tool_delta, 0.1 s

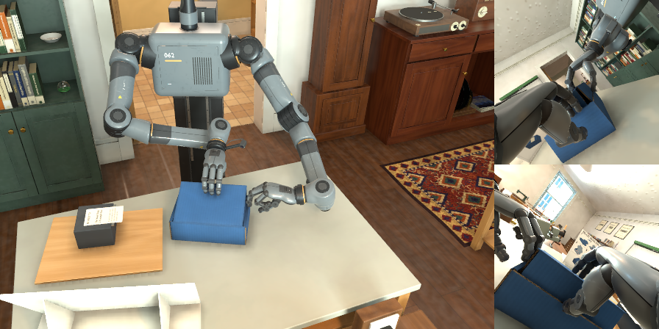R -91 919 1150, -5 84 -53, -7 -54 -84, 53, tips 16 8 124, 26 77 125, 6 78 125, -15 75 121. L 39 955 1116, -66 75 2, 75 66 -5, 30, tips 17 -23 123, 26 -70 124, 6 -70 124, -13 -40 66. Base. Camera 1829, 1 58 81, 100 -1 0

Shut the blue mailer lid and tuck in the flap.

R505495500518500500503t501497500i500501500m500501500r500502500 L501507508498501499485t500501500i499508498m500504500r500500499 B500500500
